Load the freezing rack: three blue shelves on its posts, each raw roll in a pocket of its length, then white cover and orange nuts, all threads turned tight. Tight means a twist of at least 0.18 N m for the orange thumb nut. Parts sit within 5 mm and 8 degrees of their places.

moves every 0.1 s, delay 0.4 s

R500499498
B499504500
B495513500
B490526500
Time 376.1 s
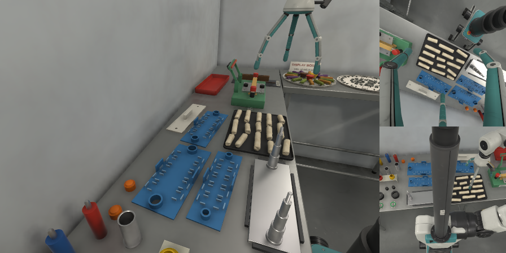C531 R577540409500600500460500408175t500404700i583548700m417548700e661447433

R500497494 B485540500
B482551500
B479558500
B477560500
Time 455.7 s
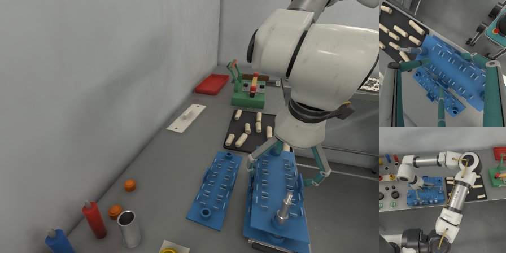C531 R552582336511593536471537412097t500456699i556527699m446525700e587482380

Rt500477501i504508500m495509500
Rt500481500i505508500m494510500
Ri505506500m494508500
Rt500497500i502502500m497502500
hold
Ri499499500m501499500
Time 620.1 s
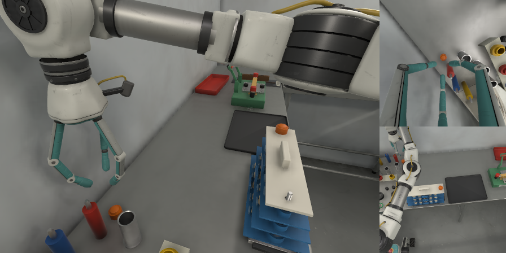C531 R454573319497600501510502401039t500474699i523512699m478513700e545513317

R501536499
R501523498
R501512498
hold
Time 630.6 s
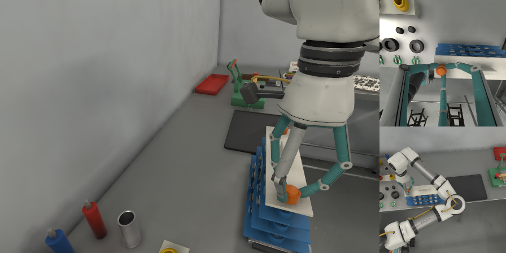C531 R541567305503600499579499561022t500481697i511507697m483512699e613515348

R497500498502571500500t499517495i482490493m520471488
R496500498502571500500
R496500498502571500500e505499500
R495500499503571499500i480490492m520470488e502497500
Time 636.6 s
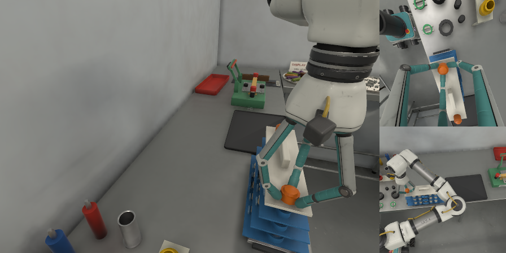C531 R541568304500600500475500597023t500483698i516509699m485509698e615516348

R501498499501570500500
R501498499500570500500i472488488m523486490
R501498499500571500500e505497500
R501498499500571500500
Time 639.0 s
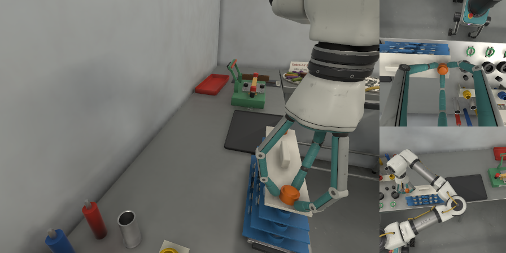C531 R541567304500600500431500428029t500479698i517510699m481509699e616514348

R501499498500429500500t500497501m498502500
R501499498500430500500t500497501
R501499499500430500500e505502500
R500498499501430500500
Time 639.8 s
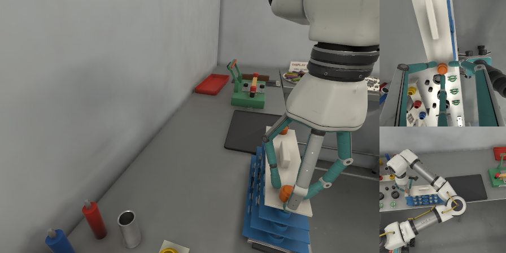C531 R541567304500600500560500420037t500475699i522512699m478513699e615515348

R501499499500430500500
R501499499500429500500
R500499499500429500500
R500499498500430500500
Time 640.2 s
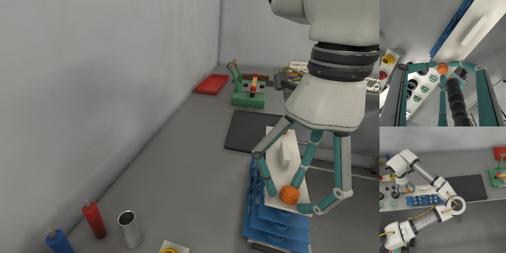C531 R541567304500600500599500488039t500474699i523513699m478513699e615515348

R500498498500430500500e503500500
R501499498501430500500
R501499499501429500500
R500499499500429500500
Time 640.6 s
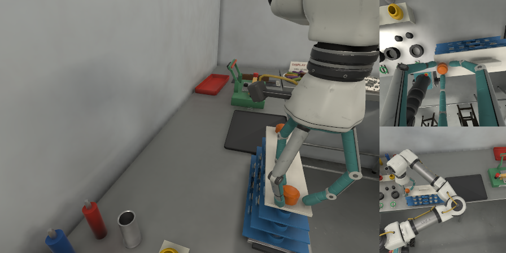C531 R541567304500600500577500564039t500474699i523513699m478513699e615516348

R500498499500430500500
R500498498500430500500e504500500
R501498498500430500500
R501499498500429500500
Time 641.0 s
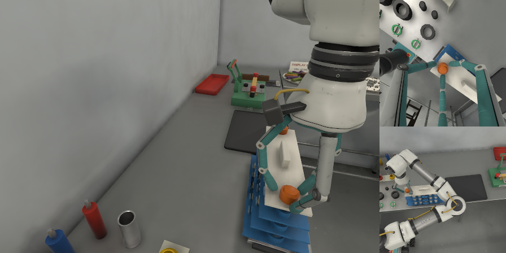C531 R541567304500600500507500600039t500474699i523513699m478513699e615516348

R500499499500429500500
R500499499500430500500t500504500i497498500m504498500
R500499499501430500500e503500500
R501499498501442500500t500504500i497498500m504498500
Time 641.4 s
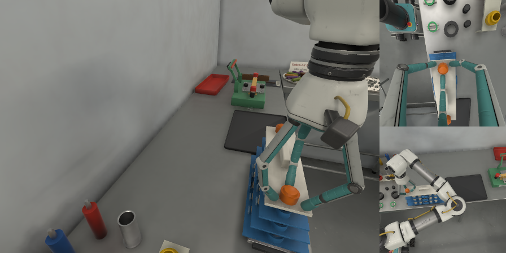C531 R541567303500600500433500574039t500474699i523513699m478513699e615516348

R500499498501463500500t500504500i497498500m504498500
Rt500504500i497498500
Ri497498500m499500500
Rt500504498i494496498m508496497
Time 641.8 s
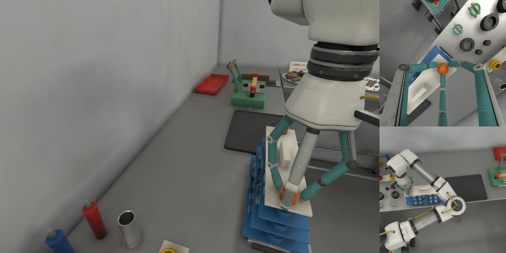C531 R541567304500600500400500502032t500478699i520512699m481511699e615517348

R501498499500500500500t500510496i487492495m515492494
Rt500514495i483490493m520489492
R501498499m519490493
R501498498500504500500
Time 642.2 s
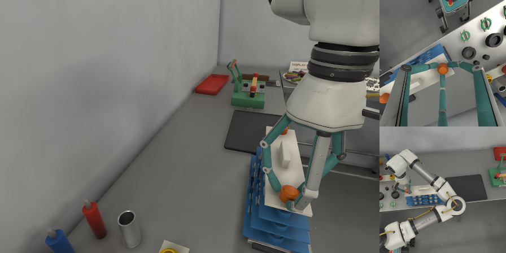C531 R541567304500600500402500480026t500481699i517510699m483509699e615517348

R500498498500523500500i483491493m518489493
R500498498500544500500
R500498498500561500500
R501498498500568500500
R501498498500570500500e505497500
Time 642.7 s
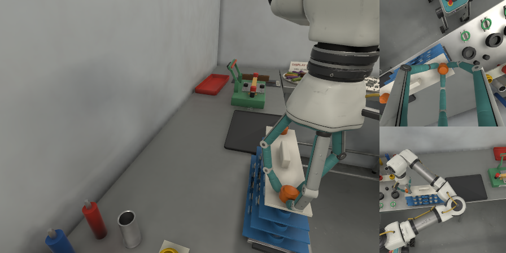C531 R541567304500600500402500481024t500482698i516509699m484510699e615517348

R500498499500571500500
R500498499500571500500
R500498499500571500500
R501498499500571501500i482492494m517488494
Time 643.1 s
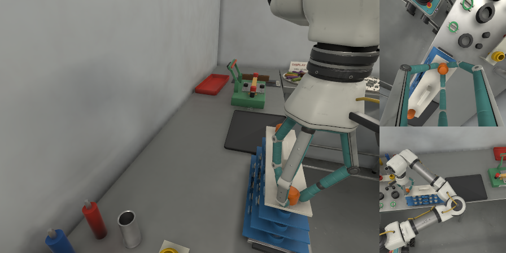C531 R541567304500600500407500538024t500482698i516509698m484510698e614517348

R501498499500571501500
R501498499500571500500e506498500
R500498499500571500500
R500498499500571500500t500514496i480491493m518488493
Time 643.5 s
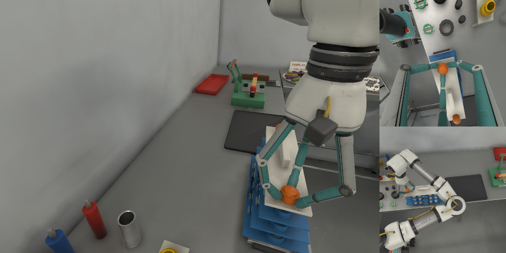C531 R541567304500600500473500596024t500482698i517509698m484509698e615516348

R501498498500571500500t500516495i478490492m521487491
R501498498500571500500t500513496i483492494m517489493e505497500
R501498498500571500500
R501498499500571500500
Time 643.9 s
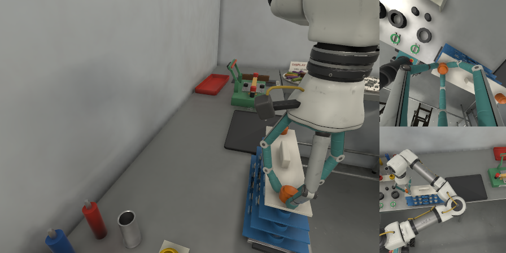C531 R541567304500600500543500590024t500482698i516509698m484509699e615516348

R501498499500571500500
R501498499500571500500
R501498498500571500500
R501498498500571500500e502497499
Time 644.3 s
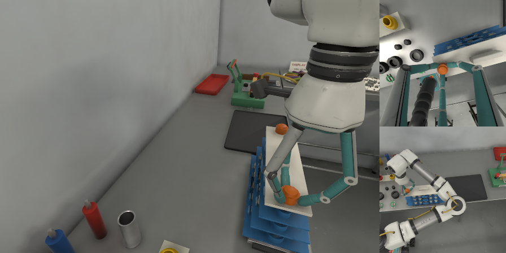C531 R541567304500600500595500531024t500482698i516509699m484509699e615515348

R501498498500571500500
R501497499500571500500
R501497499500571500500
R501498499500571500500
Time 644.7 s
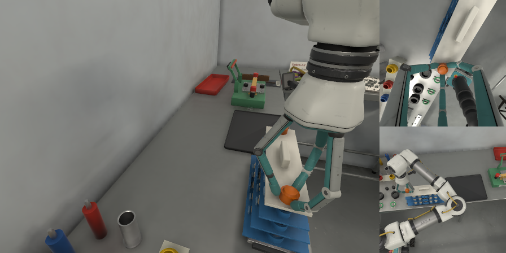C531 R541568304500600500582500443024t500482698i516509698m484508699e616515348

R501498498500571500500e504498500
R501497498500571500500
R501497498500568500500t500509497i487493495m514492495
R501498498500552500500t500503499i496498498m505497498
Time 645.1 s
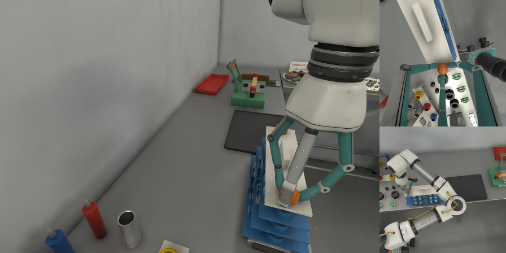C531 R541568304500600500525500403024t500482698i516509699m484509699e616514348

R501497499500532500500t500499500i501500500m499500500
R500497499500510500500t500499500i501501500m499500500
R500497498500493500500t500498500i501501500m499500500
R500498498500470500500t500498500i501501500m498500500
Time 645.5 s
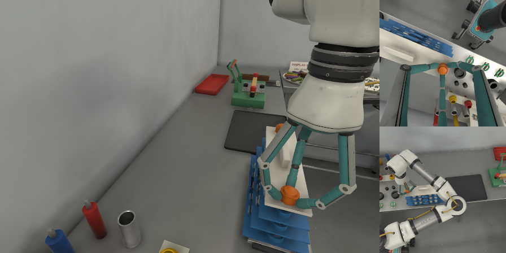C531 R541568304500600500447500415024t500482698i516509699m484509699e616514348

R500499498500450500500t500497500i502502500m497501500e504500500
R500499499500437499500i503502500m497502500
R500499499500432500500t500497501m498502500
R500499499500430500500i502501501
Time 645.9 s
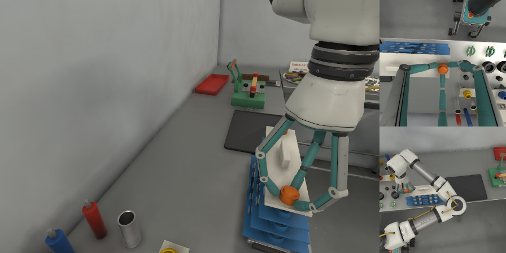C531 R541567304500600500428500430029t500480698i518510699m482510699e616514348

R501499498500429500500t500498501m499501500
R501499498501429500500e503500500
R500498498501430500500t500499500
R500498498500430500500
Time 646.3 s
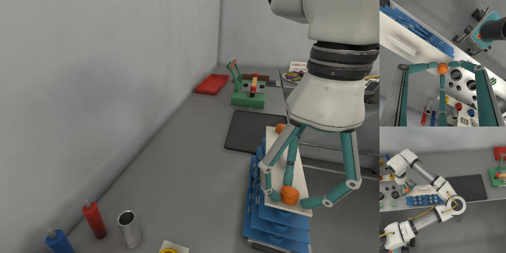C531 R541567304500600500483500401035t500477699i521512699m479512699e615514348

R500498499500430500500
R501499499500429500500
R501499499500429501500
R501499498500429501500e506501500
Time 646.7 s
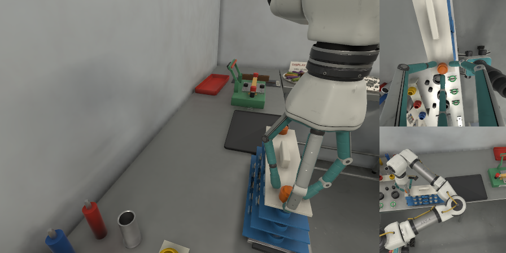C531 R541567304500600500560500420038t500475700i522513700m478513699e615514348

R500499498500430500500
R500499498500430500500
R500498498500430500500
R501498499500430500500e505500500
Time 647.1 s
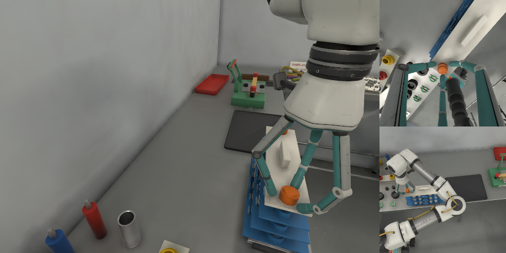C531 R541567304500600500599500488039t500474699i522513700m478513699e615515348

R501499499500430500500
R500499499500429500500
R500499499500429500500
R500499499500429501500
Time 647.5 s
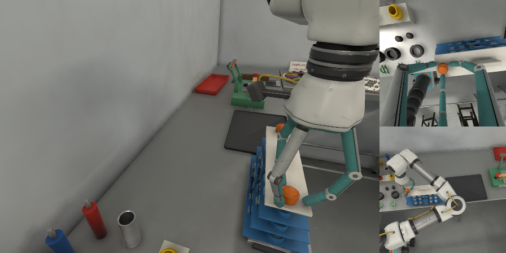C531 R541567303500600500577500564039t500474699i522513700m478513699e615516348

R501499498500430500500
R501498498500430500500e503500500
R501499498501430500500
R500499499500430500500
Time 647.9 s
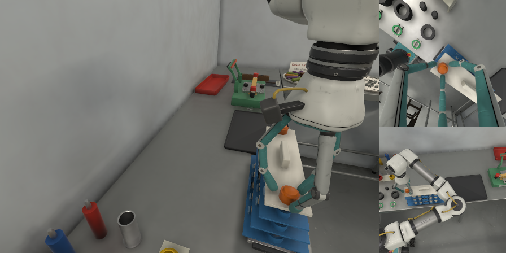C531 R541567304500600500497500600039t500474699i522513700m478513699e615516348

R500499499500430500500t500503500i497498500m502499500
R500498499500429500500t500505500i495497500m504498500
R500499498500433500500t500505500i495497500m504498500e504500500
R500499498500452500500t500505500i496497500m504498500
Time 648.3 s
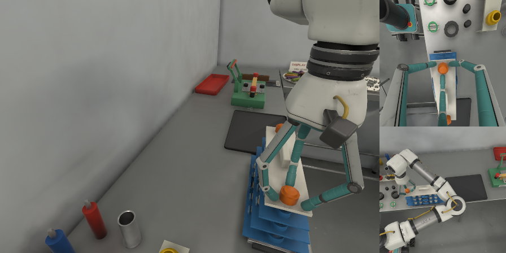C531 R541567304500600500433500574039t500474699i522513700m478513699e615516348

R501499498500474500500t500504500m504498500
Rt500507498i490494496m509495497
Rt500512496i483490493m516491494
Rt500514494i480488491m519489492
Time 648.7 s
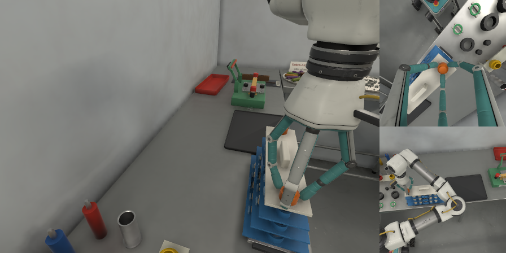C531 R541567304500600500400500503030t500479699i518511700m481511699e614517348

Rt500514495m519490492
R500498499500512500500t500514495i480488492m520489492
R500498499500532500500t500515495i479488492
R500498499500551500500i478488491m520488492
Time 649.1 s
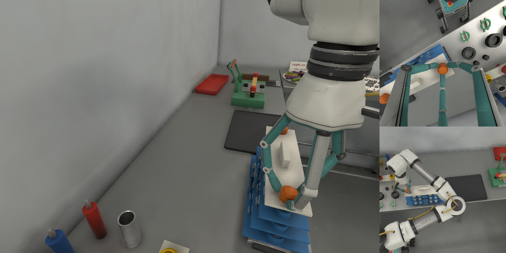C531 R541567303500600500402500480024t500482699i515510699m483509699e615517348

R500498499501562500500
R501498499501566500500t500516495i477488491m521487492
R501498499500567500500i476488490m521487491e506496500
R501498499500567500500t500519494i474486489m524486490
R501498499500567500500t500519493i473485488m525485489
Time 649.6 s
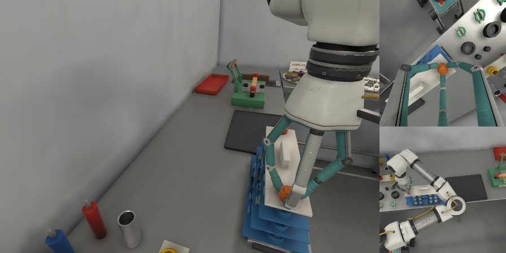C531 R541567304500600499400500508024t500482698i516509699m484510699e615517348

R501498499500567500500
R501498499500567500500i472486488
R501498499500567500500
R501498499500567500500
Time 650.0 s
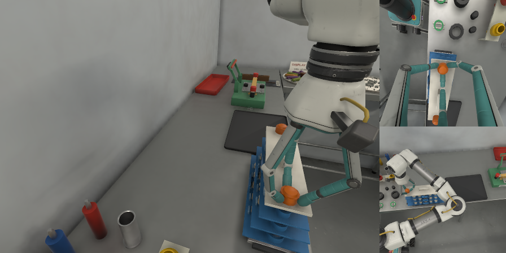C531 R541567304500600500441500580024t500482698i516509699m484509699e615516348

R501498498500567500500e505497500
R501497498500567500500
R501497498500567500500
R501497498500566500500
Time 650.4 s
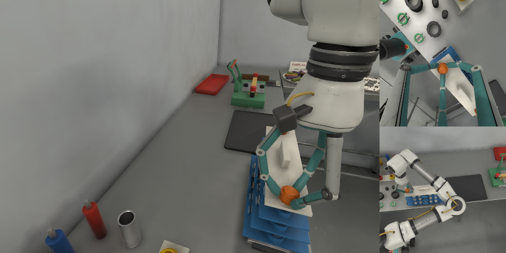C531 R541567304500600500504500600024t500482698i516509699m484509699e615516348

R501497498500566500500
R501497498500567500500
R501497498500567500500e504497500
R501497498500567500500
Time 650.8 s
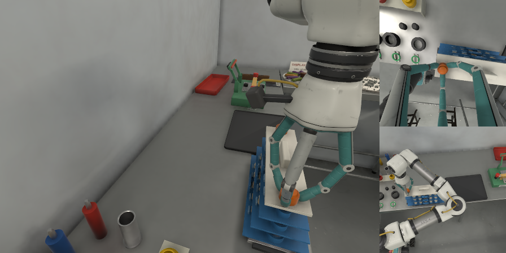C531 R541567304500600500572500569024t500482698i515509699m484509699e615515348

R501497498500567500500
R501497498500567500500
R501497498500561500500
R501497498500551500500
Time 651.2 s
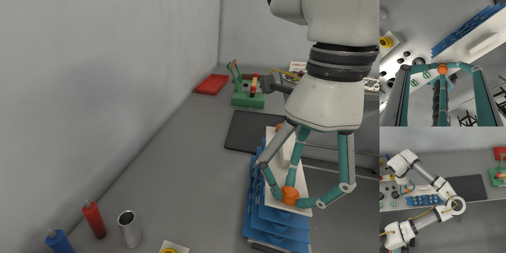C531 R541567304500600500600500500024t500482698i515509699m484509699e615515348

R500497498500541500500
R500497498500535500500
R500497498500533500500e504498500
R501497498500533500500
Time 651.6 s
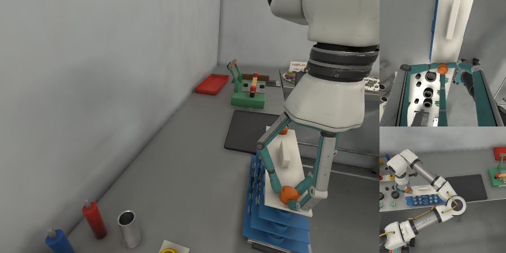C531 R541567304500600500573500431024t500482698i515509699m484509699e615515348

R501497498500533500500
R501497498500533500500i471488488m524483489
R500497498500533500500i470491488m523481488
R501497498500533500500i469493488m521479489
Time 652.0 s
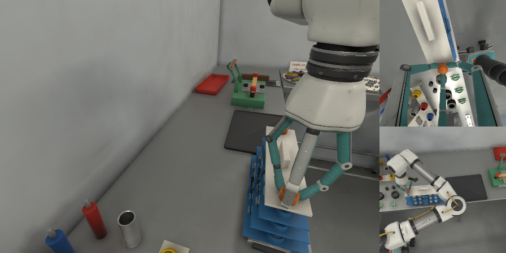C531 R541567304500600500536500407024t500482698i516509699m484510699e615515348

R501497498500530500500
R500497498500523500500i467495488m520477489
R500497498500517500500
R500497498500513500500i467496488m520476489
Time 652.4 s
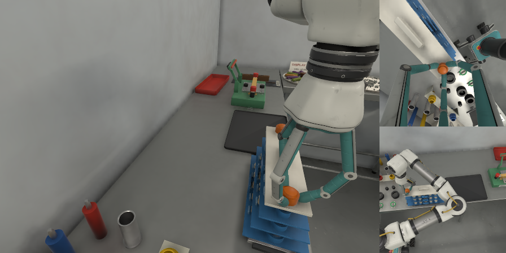C531 R541567304500600500499500400024t500482698i517506699m486513699e616514348

R500497498501512500500
R500497498501511500500i466497488m519474489
R500499498500499500500
Ri465498487m518473488
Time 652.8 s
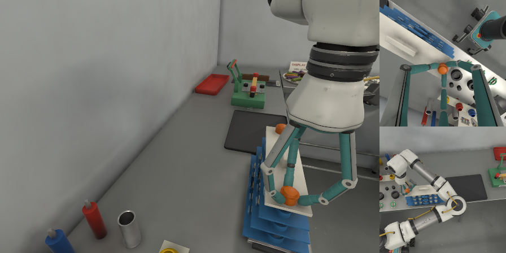C531 R541567304500600500470500405023t500482698i517506699m486512699e615514348

hold
hold
R500498499
Rt501516495i472495490m517478490
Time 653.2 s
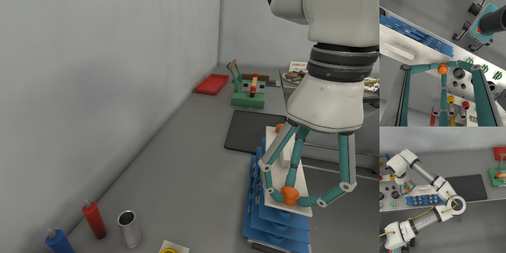C531 R541567304500600500461500408023t500482698i517506699m486512699e615514348

Rt500507498i488499497m507490497
Rt500499500i501500500m499500500
Rt500499500m499500500
Rt500498500i500501500m498500500
R501499498t500498500i500502500m498501500
Rt500497500i502502500m497501500
Rt500498500
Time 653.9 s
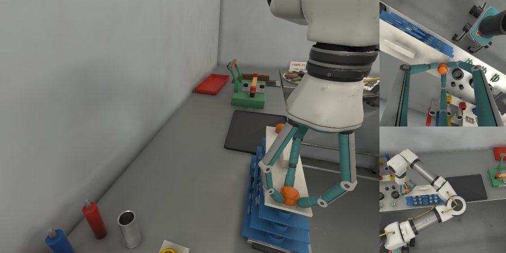C531 R541567304500600500465500406026t500481698i518508699m485512699e615515348

Ri503502500m497501500
Rt500498501m497500500
Ri502502500
R500494499t500498501
R501488499m499500500
R500475499t500499500
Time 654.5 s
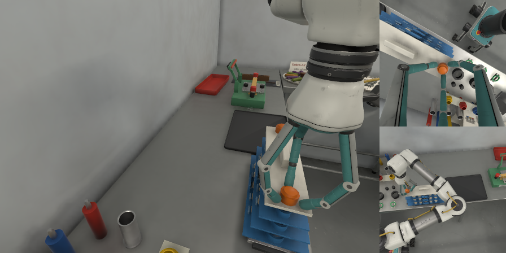C531 R541567304500600500465500406034t500477698i521511700m480514699e615515348

R500463499
R500451505
R500443511
R500444520e499483499
R500450524e502479498
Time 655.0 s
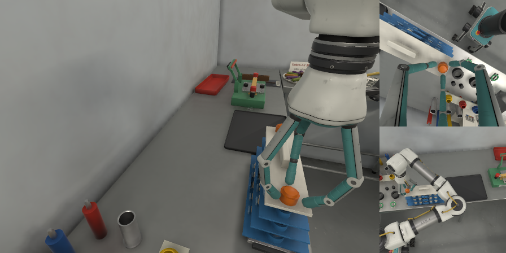C531 R541564304500600499465499406038t500475699i522513700m478513699e615514348

R500464523e505481498
R500475517
R500487510
hold
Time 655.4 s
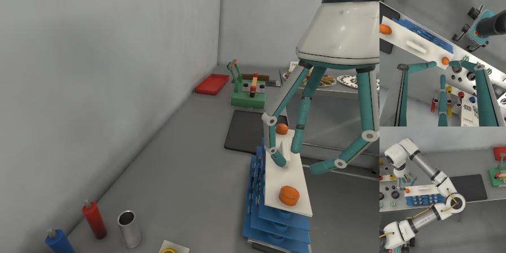C531 R541547307500600499465499406039t500474699i522513700m478513699e612509347

hold
hold
hold
hold
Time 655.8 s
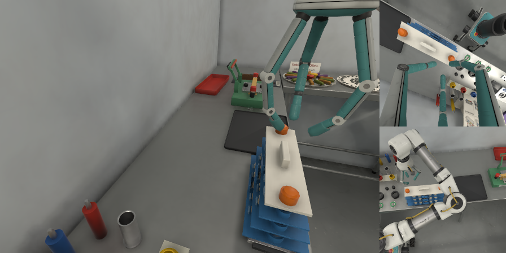C531 R541538314500600499465499406039t500474699i522513700m478513699e613504347

hold
hold
hold
hold
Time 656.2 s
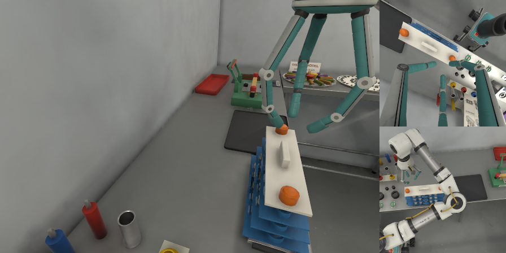C531 R541537315500600499465499406039t500474699i522513700m478513699e613504347

hold
hold
hold
hold
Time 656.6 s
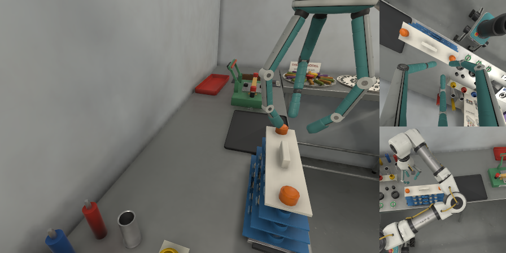C531 R541537315500600500465500406039t500474699i522513700m478513699e613504347

done
